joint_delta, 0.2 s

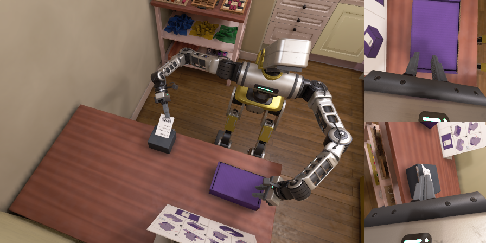R joints 127 122 -111 112 -61 64 -119, 358 -436 993, 69 51 -51, 58 2 81, 0. L joints 102 22 -101 52 -49 77 -74, 588 83 998, 0 -53 -85, -98 15 -9, 28. Torso joints 355. Base. Camera 952 -95 2059, -47 -21 -86, -36 93 -3

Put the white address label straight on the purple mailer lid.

R488463561515492548597499 L498500500501500499500500 T501 B500500500
